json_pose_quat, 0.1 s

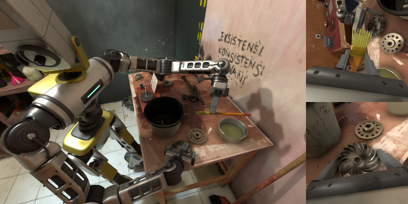R 447 60 798, 5 81 -58, 100 -7 0, 110. L 549 175 998, -5 -78 -63, -1 63 -78, 40. Base. Camera 479 -292 1474, -30 66 -69, 94 33 -9
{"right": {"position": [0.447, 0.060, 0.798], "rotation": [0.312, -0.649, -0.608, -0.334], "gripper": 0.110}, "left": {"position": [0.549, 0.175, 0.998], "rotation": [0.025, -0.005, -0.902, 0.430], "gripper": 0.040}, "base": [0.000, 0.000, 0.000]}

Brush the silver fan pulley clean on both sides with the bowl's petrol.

{"right": {"position": [0.447, 0.061, 0.797]}, "left": {"position": [0.549, 0.175, 0.997], "gripper": 0.030}}
